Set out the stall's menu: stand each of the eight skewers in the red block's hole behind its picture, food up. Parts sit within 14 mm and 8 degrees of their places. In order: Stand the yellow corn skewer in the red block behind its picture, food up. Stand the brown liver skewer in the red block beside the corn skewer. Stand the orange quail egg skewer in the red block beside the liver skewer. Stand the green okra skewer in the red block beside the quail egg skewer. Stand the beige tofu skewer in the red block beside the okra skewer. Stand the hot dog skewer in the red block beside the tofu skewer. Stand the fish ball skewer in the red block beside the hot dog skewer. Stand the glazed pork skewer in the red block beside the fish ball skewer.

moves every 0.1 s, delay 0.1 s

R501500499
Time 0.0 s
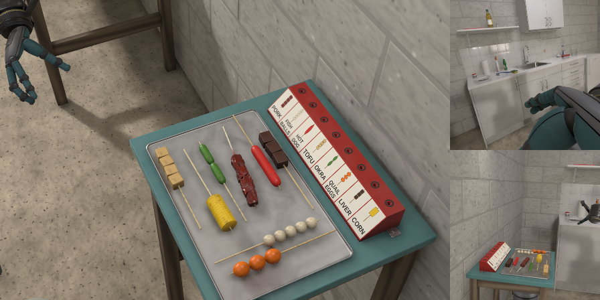C550 R414692454572555458457488411081t513490603i518589604m503590605e322686462

B503499499
B512495498
B525490495
B538484493
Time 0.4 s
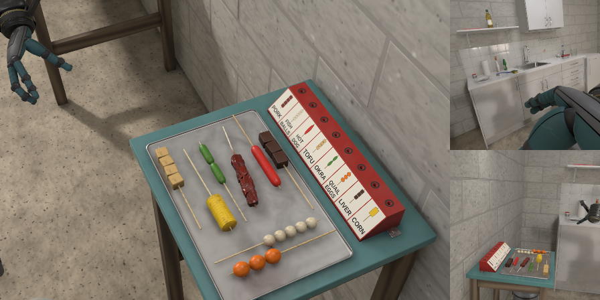C550 R418691454572555458456488411081t513490603i518589604m503590605e327687463

B549480491
B556477490
B561475488
B563474488
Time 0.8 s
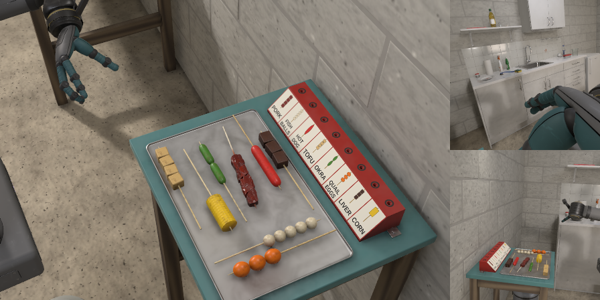C550 R447692454571555455453488412081t513490603i518589604m503590605e352686466

B562474488
B558476489
B551479490
B542483492
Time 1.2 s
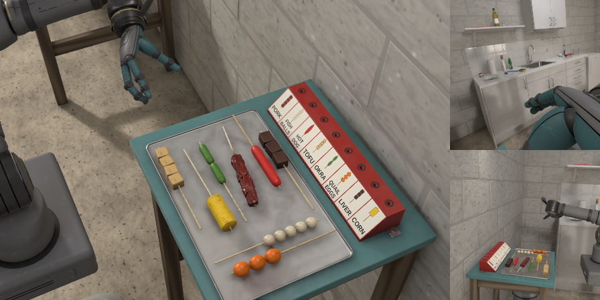C550 R473692454569555453451488414081t513490603i518589604m503590605e379687468

B531487494
B518493496
hold
hold
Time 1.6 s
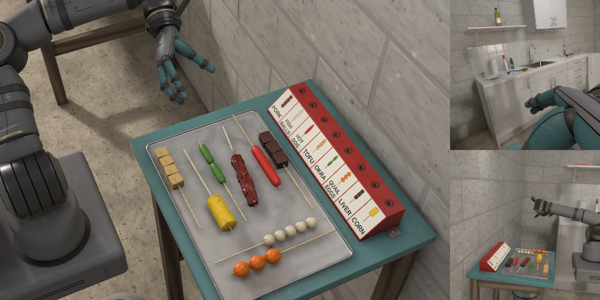C550 R481692453569555452450488414081t513490603i518589604m503590605e389687469

hold
hold
hold
R501498499
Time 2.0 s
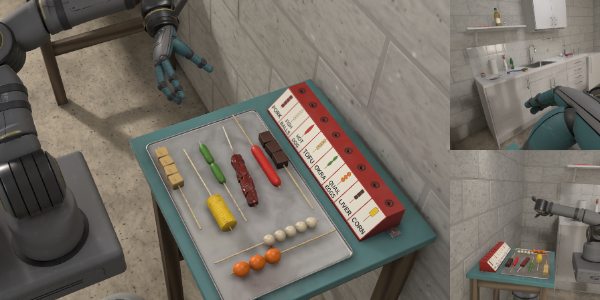C550 R480692453569555452450488414081t513490603i518589604m503590605e389687469

R501492499e500492500
R501483499e500484500
R501477499e500476500
R501477499e500476500
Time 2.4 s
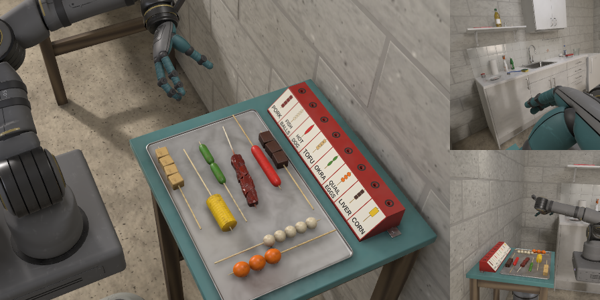C550 R480687453569555452450488414081t513490603i518589604m503590605e389683469

R501483499e500482500
hold
hold
hold
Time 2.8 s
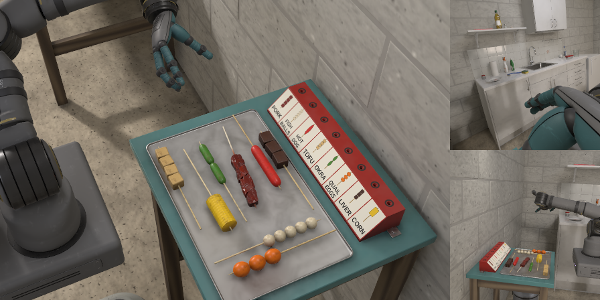C550 R480683453569555452450488414081t513490603i518589604m503590605e389678469

hold
hold
R501500499i501500500
Rm501500500
Ri502500500m502500500
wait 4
R502501499i500499500
R503506497500497503500t500506501i500491501m500494500
R505513494500492507500t500511501i500486501m500488500
R507518490500484515500t500512501i500487500m500488500
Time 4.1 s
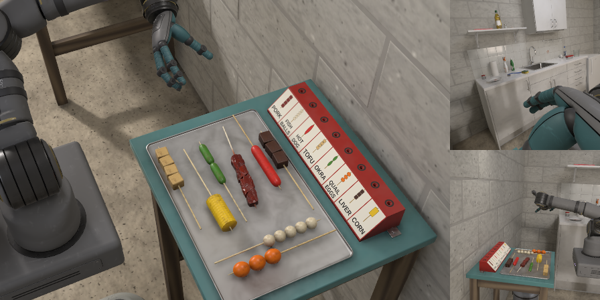C550 R480685453569556454453487413074t513495604i520580605m505584605e388678468

R508520488500476521500t500512500i500488500m500488500
R509520487502469527500t500511500i500495500m500488500
R510520488504464530500t500505500i500495500m500495500
R511521487507462531500t500505500m500495500
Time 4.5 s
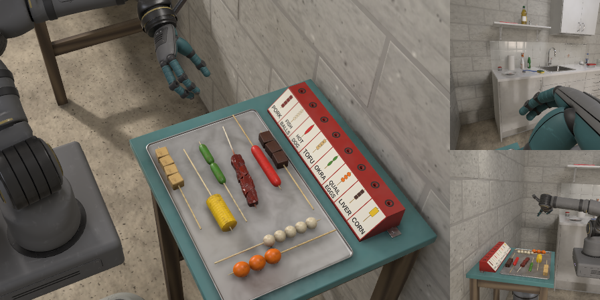C550 R483692450562574475485480403049t513508605i520570605m505570605e382669460

R512522487509461531500t500502500i500498500m500499500
R513524487511461529500t500507500i500497500m500496500
R514527487514461528500t500499500i500499500m500499500
R515529487516462525500t500503500i500498500m500497500
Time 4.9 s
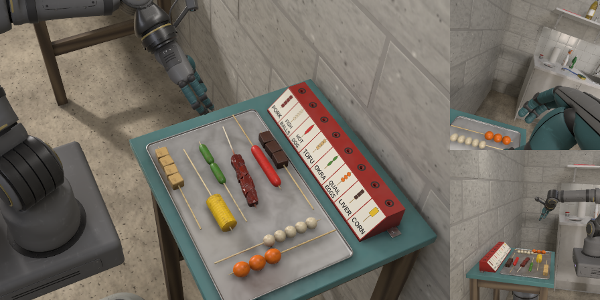C550 R486700447538592507532494405042t513512605i520566605m505567605e383654442

R515531487518464523500t500499500i500501500m500500499
R514532487519466520500m500501500
R514533487520467517500m500501500
R513534487521468514500
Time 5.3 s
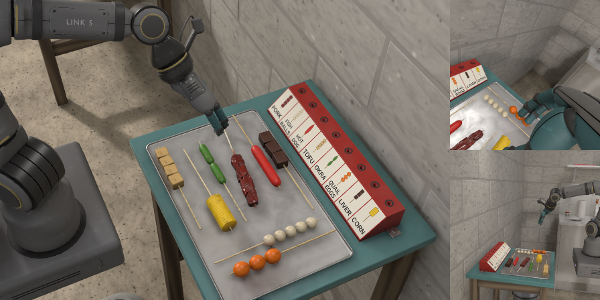C550 R488709444510594533561520423043t513512605i520567605m505567605e393645426

R512534488522470510500
R511533488521473507500
R509531489520475503500
R508530490519476500500
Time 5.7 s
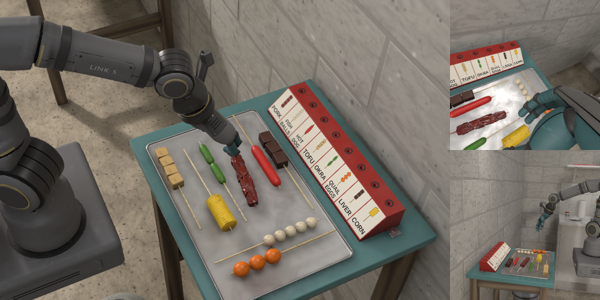C550 R491720441483582555579545458043t513511605i520567605m505567605e405642417

R506529490518477498500
R505528491517478495500
R504528491517478493500
R504529491517478489500
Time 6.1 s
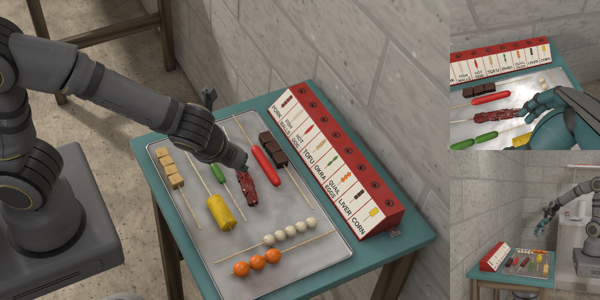C550 R492729439470571564587548488043t513511605i520567605m505567605e417642413

R503530491516477486500
R502530491514478483500
R501528492512478482500
R500523494510482483500
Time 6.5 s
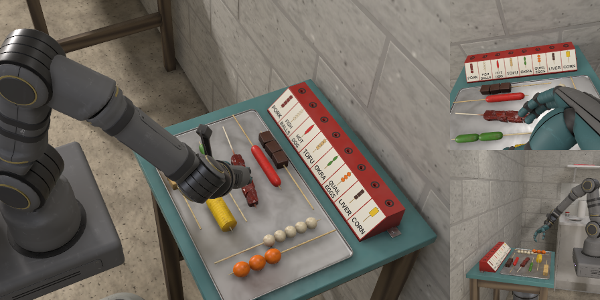C550 R493739436465565568593533517043t513511605i520567605m505567605e431646407

R500518495507485486500
R500511498504491490500
hold
hold
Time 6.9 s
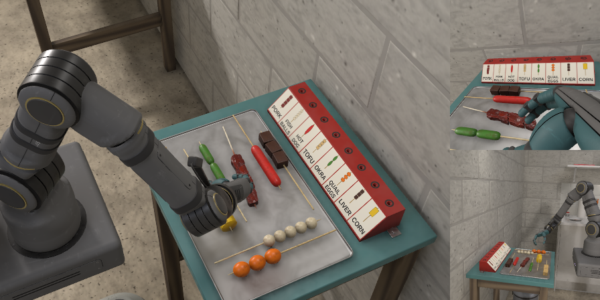C550 R493743435464565567593520530043t513511605i520567605m505567605e437649403

R500500500
hold
hold
R500503499501498498500
R499507499501497496500
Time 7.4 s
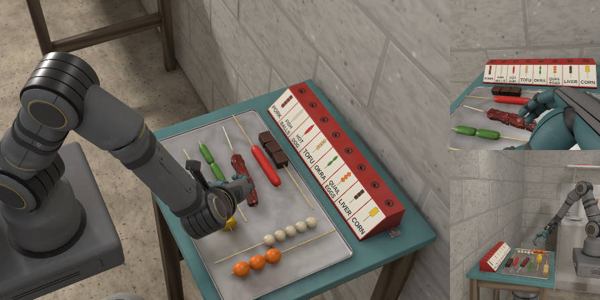C550 R493743435465565567593518531043t513511605i520567605m505567605e437649403

R498515498502494491500
R497523499501491488500
R497532500500490486500e522518482
R498536501499491487500
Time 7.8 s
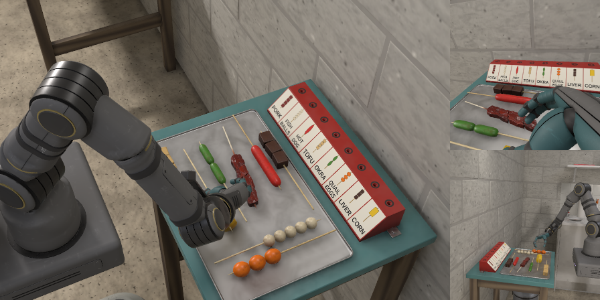C550 R492750434467568565592507539043t513511605i520567605m505567605e442653400

R499534501499494491500
R500526500499496494500
R500516500
R500508500
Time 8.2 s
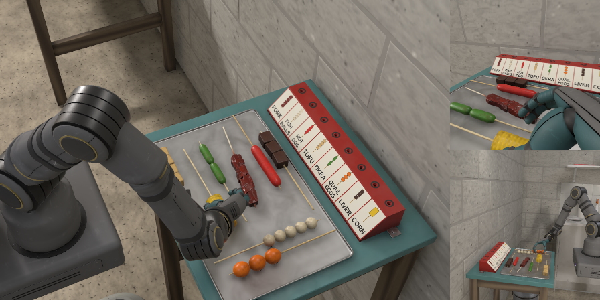C550 R492759434469572562590500545043t513511605i520567605m505567605e448658395

R500503500499500500500
hold
hold
hold
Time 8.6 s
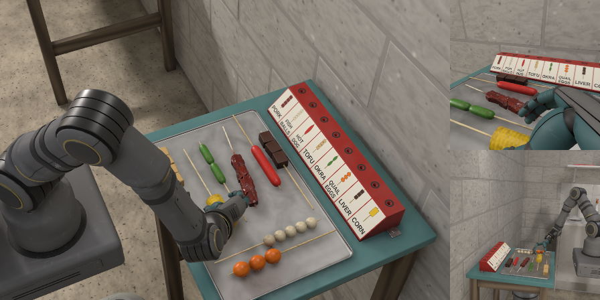C550 R492760434469572562590500545043t513511605i520567605m505567605e449659395

R501504501
R501509502
R501516502
R501520502
R501519501500501500500
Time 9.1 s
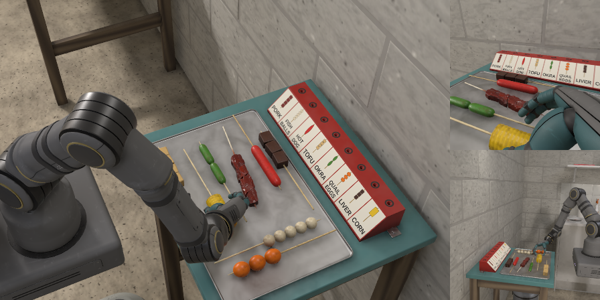C550 R492764435469572562589500545043t513511605i520567605m505567605e451661394

R501516500
R500510500
hold
hold
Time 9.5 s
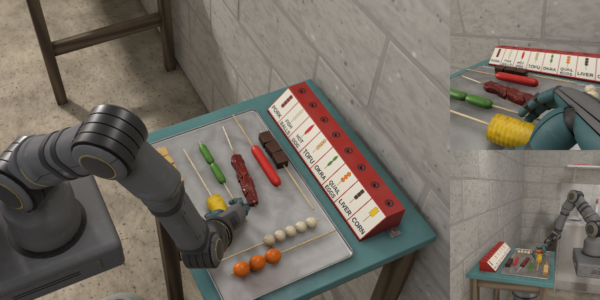C550 R492768435469572562590500544043t513511605i520567605m505567605e454664393

Rt500503500i500497500m500497500
R500500500t500505500i500495500m500495500
Rt500505500i500495500m500495500
Rt500505500i500495500m500495500
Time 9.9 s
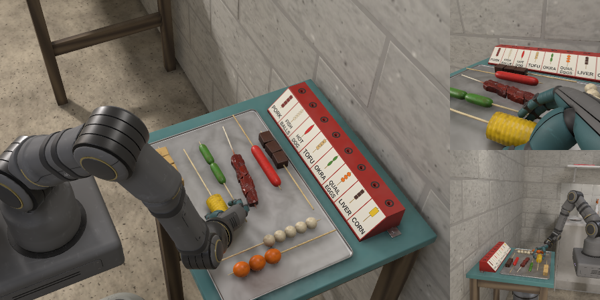C550 R492768435470572562590500544037t513514605i520564605m505564605e454664393

Rt500505500i500495500m500495500
Rt500500499i500495500m500498500
Rt500503499i500499499
Rt500509498i500498499m500498499
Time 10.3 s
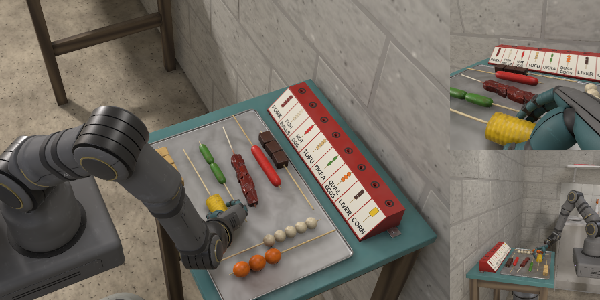C550 R492768435470572562590500544032t513515605i520560606m505561605e454664393

hold
Rm500497499
Rt501507499i499497500m500496499
hold
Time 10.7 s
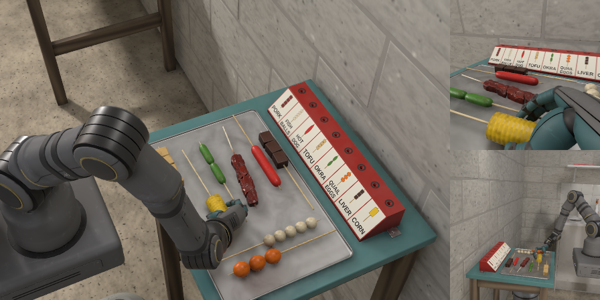C550 R492769435470572562590500544030t513518604i520561605m505561605e454664393

hold
R503491500
R506480500
R516462500499499499500
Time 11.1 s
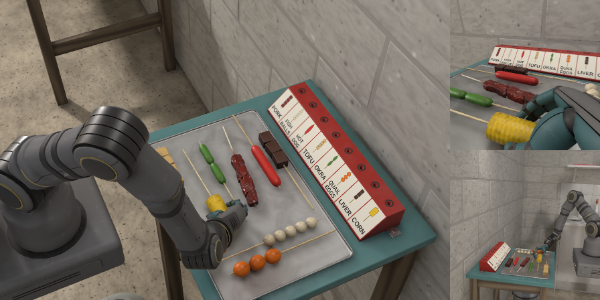C550 R492768435470572562590500544030t513518604i520561605m505561605e453663393

R526449501496498497500
R538438502487496492500
R547434503479494486500
R554433504472492481500
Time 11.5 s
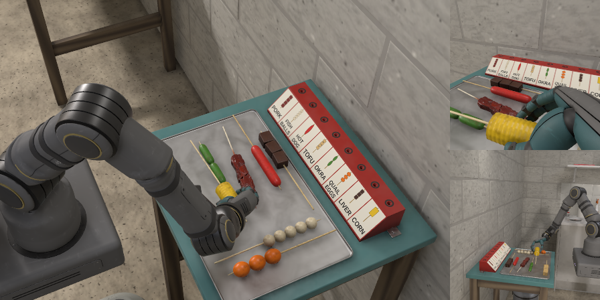C550 R503749435473580553588499547030t513518604i520561605m505561605e444653401

R558435504469490477500
R562438504468490476500
R564441504468490475500
R567445504469490475500
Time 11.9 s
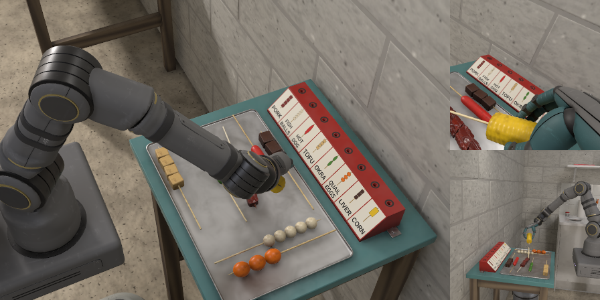C550 R519733435488596523583497556030t513518604i520561605m505561605e438649410

R569449504470490474500
R571455503470490473500
R572461503470491472500
R573467503469491471500
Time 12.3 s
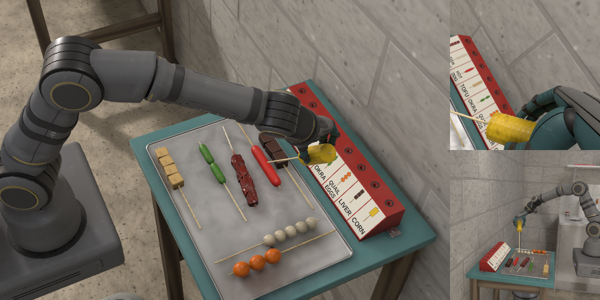C550 R545715435519597486573495568030t513518604i520561605m505561605e443652415

R573474503469491471500
R571483503471491472500
R565491502474493474500
R551499501482495481500
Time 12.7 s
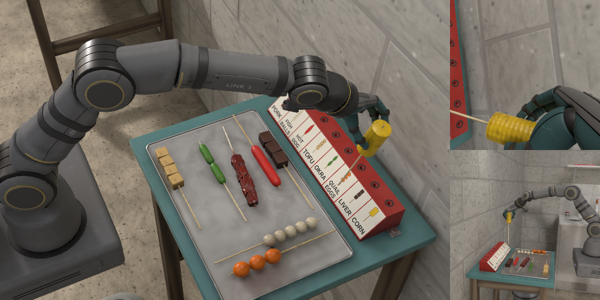C550 R569707435549578461566497576030t513518604i520561605m505561605e453660422

R535503500489497489500
R519505499
hold
hold
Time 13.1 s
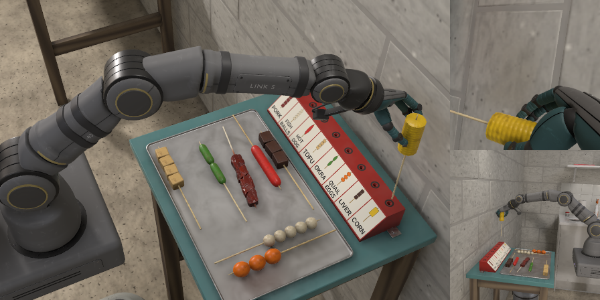C550 R578707435557569455563498577030t513518604i520561605m505561605e459667424

R500501499500500499500t499506499i500496499
hold
hold
hold
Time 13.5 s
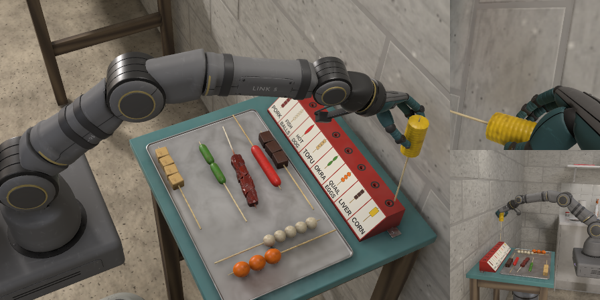C550 R578707435557569455563498577030t513518604i520560605m505561605e459667424

R500503500501500501500
R500505500501500502500
R499507500501500503500
R499506500501500503500
